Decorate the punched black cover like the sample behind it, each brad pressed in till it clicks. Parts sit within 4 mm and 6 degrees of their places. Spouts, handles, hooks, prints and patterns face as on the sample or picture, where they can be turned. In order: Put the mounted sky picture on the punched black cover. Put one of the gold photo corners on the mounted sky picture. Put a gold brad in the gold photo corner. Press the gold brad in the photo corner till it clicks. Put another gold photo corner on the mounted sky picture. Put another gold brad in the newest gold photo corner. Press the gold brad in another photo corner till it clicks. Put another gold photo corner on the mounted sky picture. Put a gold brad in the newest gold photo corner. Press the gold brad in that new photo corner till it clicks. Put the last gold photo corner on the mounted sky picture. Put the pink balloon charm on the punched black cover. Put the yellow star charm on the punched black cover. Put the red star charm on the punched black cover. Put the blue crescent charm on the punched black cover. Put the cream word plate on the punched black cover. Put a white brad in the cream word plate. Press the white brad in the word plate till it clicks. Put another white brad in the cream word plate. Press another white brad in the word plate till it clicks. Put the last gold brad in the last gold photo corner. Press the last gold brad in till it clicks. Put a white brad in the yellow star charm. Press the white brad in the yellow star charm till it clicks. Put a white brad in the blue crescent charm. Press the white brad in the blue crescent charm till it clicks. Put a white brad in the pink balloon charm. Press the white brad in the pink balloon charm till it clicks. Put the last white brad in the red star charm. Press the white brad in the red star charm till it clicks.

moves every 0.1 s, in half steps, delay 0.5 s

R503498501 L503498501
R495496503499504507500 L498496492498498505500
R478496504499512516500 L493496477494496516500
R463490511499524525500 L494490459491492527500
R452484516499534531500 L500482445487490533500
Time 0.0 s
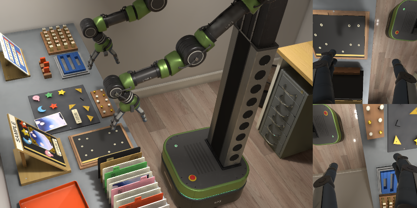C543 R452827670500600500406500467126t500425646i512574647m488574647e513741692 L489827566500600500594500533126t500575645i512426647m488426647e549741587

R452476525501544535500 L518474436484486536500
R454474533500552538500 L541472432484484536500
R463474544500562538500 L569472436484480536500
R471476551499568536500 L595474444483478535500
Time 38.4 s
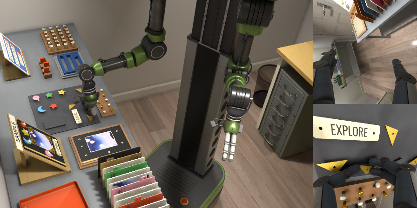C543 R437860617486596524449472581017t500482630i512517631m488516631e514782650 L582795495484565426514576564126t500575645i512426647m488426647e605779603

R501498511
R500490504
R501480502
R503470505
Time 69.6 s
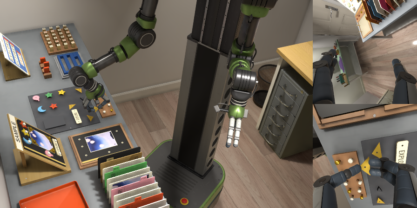C543 R449851608503600501408503462015t500484629i512516630m488516630e499760641 L582775495484565426514576564126t500575645i512426647m488426647e605759603

R540520430503460496500
R525520450
R516514473
R508508489
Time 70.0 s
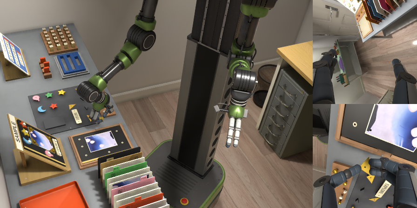C543 R458851592502600503438504422015t500484629i512516630m488516630e499759634 L582775495484565426514576564126t500575645i512426647m488426647e605759603

Rt500502500i500497499m500497499
hold
hold
hold
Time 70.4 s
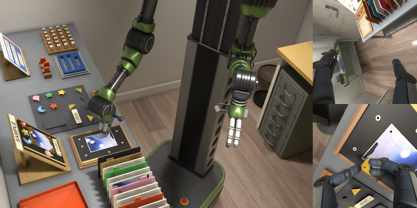C543 R465854579502600506462507408015t500484629i512516630m488516630e497756623 L582775495484565426514576564126t500575645i512426647m488426647e605759603

hold
R501506502
R504512503498498501500
R504516505
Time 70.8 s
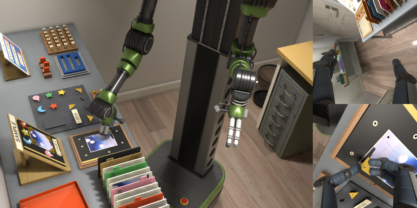C543 R466855578502600506462506408014t500484629i512515630m488515630e496756621 L582775495484565426514576564126t500575645i512426647m488426647e605759603

R504514505
Rt500504498
hold
hold
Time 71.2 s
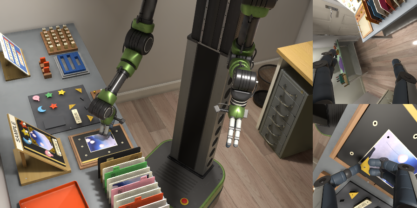C543 R466856578502600506462506408014t500483630i512515630m488515630e496756621 L582775495484565426514576564126t500575645i512426647m488426647e605759603

hold
hold
hold
hold
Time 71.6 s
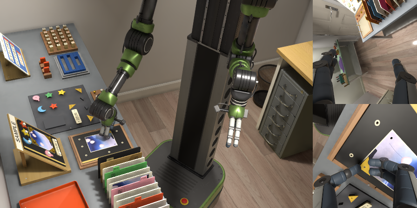C543 R467858578502600505463506407014t500483630i512515630m488515630e496755621 L582775495484565426514576564126t500575645i512426647m488426647e605759603

R503500501502500499500
R504500500
R504500498503502501500
hold
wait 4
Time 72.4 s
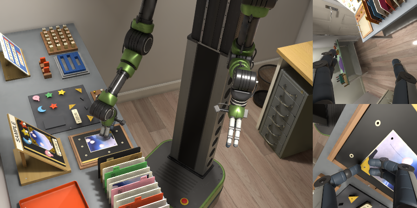C543 R467858578502600506463506407014t500484630i512515630m488515630e495755620 L582775495484565426514576564126t500575645i512426647m488426647e605759603

hold
hold
R503500501500502500500
hold
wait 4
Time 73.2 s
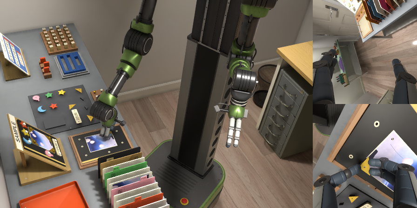C543 R467858578502600507462507408014t500484630i512515630m488515630e495755619 L582775495484565426514576564126t500575645i512426647m488426647e605759603

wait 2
Rt500502499i500499499m500499499
Rt500501500i500499500m500499500
Rt500498500i500502500m500502500
Rt500497500i500503500m500503500
Rt500497500
Rt500498500m500503500
Ri500502501
Ri500502501m500502501
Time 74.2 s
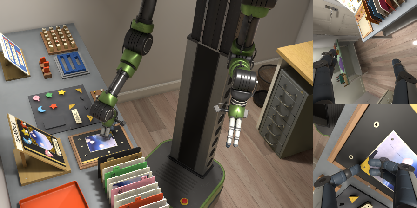C543 R467858578502600507461507408014t500483630i512515630m488515630e495755619 L582775495484565426514576564126t500575645i512426647m488426647e605759603

hold
Ri500502501
Ri500502501
Ri500502501
Ri500502501
hold
R501498502t500505500i500498501m500497501
R501488502t500504498i500499500m500498500
R500476504t500512493i500492496m500492496
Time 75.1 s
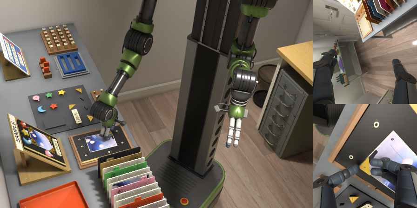C543 R467858578502600507461507408021t500480630i512518630m488519630e495755619 L582775495484565426514576564126t500575645i512426647m488426647e605759603

R501464517502498504500t500518487i500485492m500485492
R499458536502498508500t500517488i500485492m500486492
R500468571503496516500t500495505i500502503m500502503
R498480603505494524500t500487510i500508506m500508506
R497492630507492532500
R496498641506492537500
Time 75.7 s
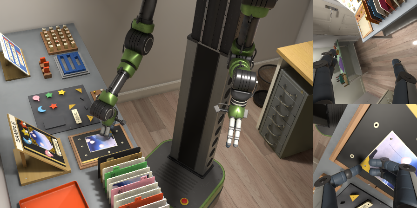C543 R467856578502600507461507408008t500489626i512514628m488514629e496755620 L582775495484565426514576564126t500575645i512426647m488426647e605759603

R496502635505492533500
R495508620504494527500
R496512590504496518500
R497516563
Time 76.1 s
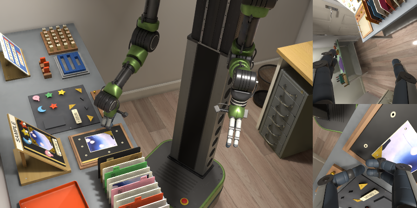C543 R467852589492599509463505407005t500489627i512512629m488511629e503760633 L582775495484565426514576564126t500575645i512426647m488426647e605759603

R499512536
R500508518
hold
hold
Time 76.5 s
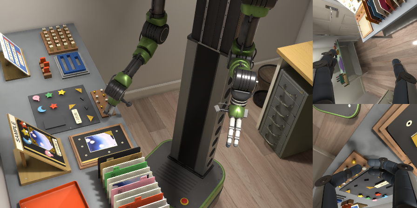C543 R465852610475596510466502406011t500485629i512514630m488514630e514762652 L582775495483565426514576564126t500575645i512426647m488426647e605759603

hold
hold
hold
R502506499
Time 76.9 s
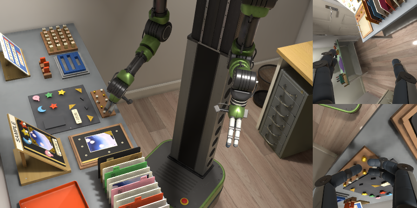C543 R465854616472595511467502406011t500485629i512514630m488514630e518761656 L582775495484565426514576564126t500575645i512426647m488426647e605759603

R501514497
R501518497
R500518500
hold
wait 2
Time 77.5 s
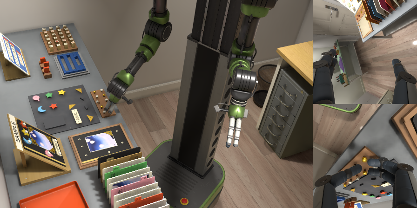C543 R465855616472595511467502406011t500485629i512514630m488514630e518761656 L582775495484565426514576564126t500575645i512426647m488426647e605759603

hold
hold
hold
hold
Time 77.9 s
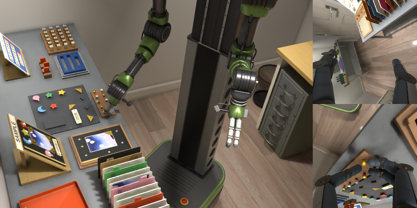C543 R465857616472595512467502406011t500485629i512514630m488514630e517761655 L582775495484565426514576564126t500575645i512426647m488426647e605759603

R500500500t500505500i500496500m500495500
hold
Ri500495500m500495500
Rt500499500i500495500m500495500
Ri500501500m500495500
Rt500501500i500499500m500500499
R503500501500498500500t500505498i500499499m500500499
Ri500497499
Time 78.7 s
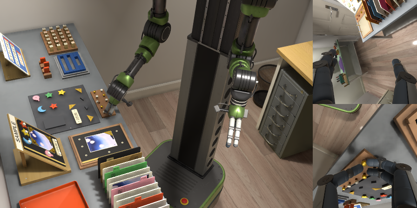C543 R465857616472595512467502406005t500489629i512511630m488510630e517761655 L582775495484565426514576564126t500575645i512426647m488426647e605759603

Ri500497498
Ri500496498m500499500
R500498500
R500496500
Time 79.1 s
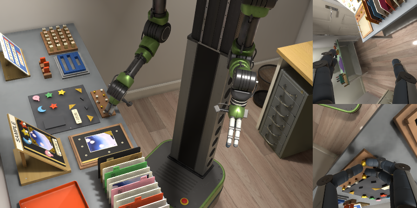C543 R465857616472595511467502406003t500488629i512510631m488506630e517761655 L582775495484565426514576564126t500575645i512426647m488426647e605759603

R500494500t500503499
R501494502
R501494502t500502499i500498499
Rm500501500
